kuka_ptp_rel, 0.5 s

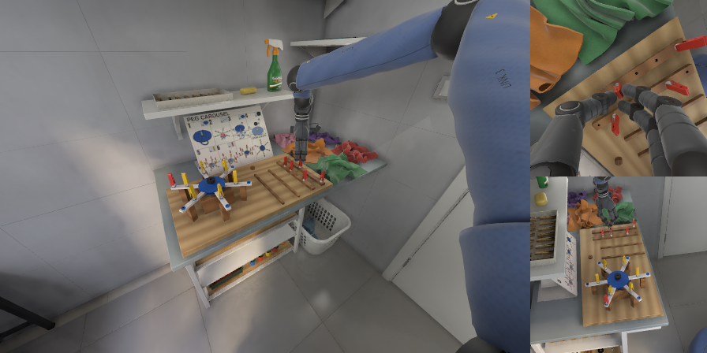R joints 126 28 -137 83 -70 36 -28, 870 -317 91, -7 -3 -100, -96 26 6, 3, tips 0 -14 177, 15 14 178, -15 9 178. Torso joints 483. Base. Head -10 35. Camera 143 -20 516, 80 -14 -58, -17 -99 0

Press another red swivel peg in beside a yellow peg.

PTP_REL {A1 1.39, A2 -0.47, A3 0.33, A4 -0.13, A5 -1.36, A6 1.24, A7 -0.65}
GRIP(0.1)
SET_thumb({thumb_x 0.0, thumb_y 19.5, thumb_z -9.1})
SET_index({index_x 0.0, index_y -17.8, index_z -7.0})
SET_middle({middle_x 0.0, middle_y -13.3, middle_z -6.3})
